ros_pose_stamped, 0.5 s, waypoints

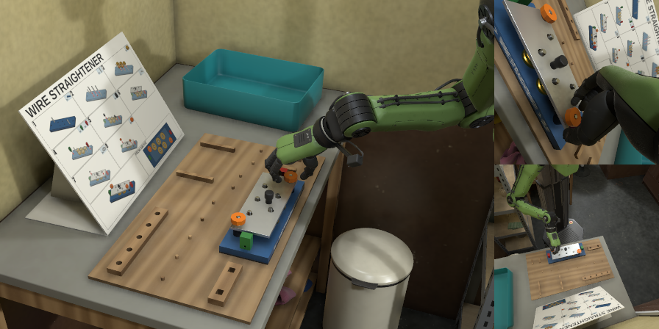R 376 -358 71, -2 -41 -91, 100 -5 0, 39, tips 15 20 124, 23 74 125, 6 74 126, -10 40 66. Base. Camera 569 703 808, -8 -83 -55, -100 8 2
pose: {position: {x: 0.3764, y: -0.3578, z: 0.0712}, orientation: {x: 0.708, y: 0.674, z: -0.151, w: 0.144}}
gripper: {position: 0.0389}
thumb: {thumb_x: 0.0154, thumb_y: 0.0199, thumb_z: 0.1243}
index: {index_x: 0.0234, index_y: 0.0740, index_z: 0.1252}
middle: {middle_x: 0.0060, middle_y: 0.0737, middle_z: 0.1256}
ring: {ring_x: -0.0100, ring_y: 0.0404, ring_z: 0.0656}
base: {forward: 0.0000, left: 0.0000, turn_left: 0.000}

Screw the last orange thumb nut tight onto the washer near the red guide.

pose: {position: {x: 0.3764, y: -0.3575, z: 0.0709}, orientation: {x: 0.709, y: 0.674, z: -0.151, w: 0.143}}
gripper: {position: 0.0286}
thumb: {thumb_x: 0.0154, thumb_y: 0.0249, thumb_z: 0.1243}
index: {index_x: 0.0234, index_y: 0.0689, index_z: 0.1252}
middle: {middle_x: 0.0060, middle_y: 0.0665, middle_z: 0.1257}
ring: {ring_x: -0.0100, ring_y: 0.0405, ring_z: 0.0655}
base: {forward: 0.0001, left: 0.0000, turn_left: 0.000}
